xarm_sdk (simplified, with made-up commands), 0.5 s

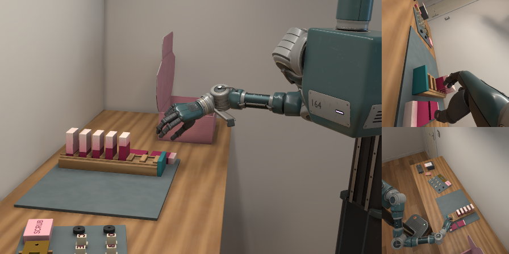R 215 -588 109, 57 -32 -76, 79 46 40, 64, tips 15 7 125, 24 87 126, 6 87 125, -10 40 66, -21 39 60. Base. Camera 877 854 592, -44 -85 -28, -89 45 5
arm.set_servo_cartesian([214.6, -588.0, 108.5, 152.2, 31.1, 105.0])
arm.set_gripper_position(570)
arm.move_thumb(14.8, 7.4, 124.6)
arm.move_index(23.8, 86.7, 125.6)
arm.move_middle(6.5, 86.9, 125.5)
arm.move_ring(-10.1, 40.1, 65.8)
arm.move_little(-20.9, 38.6, 59.7)
base.move(0.0, 0.0, 0.0)

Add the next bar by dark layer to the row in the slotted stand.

arm.set_servo_cartesian([190.0, -592.3, 86.1, 175.4, 39.1, 144.5])
arm.move_thumb(14.9, 7.1, 124.5)
arm.move_index(23.8, 86.5, 125.6)
arm.move_middle(6.2, 87.4, 125.5)
arm.move_ring(-10.4, 40.2, 65.8)
arm.move_little(-21.1, 38.8, 59.0)
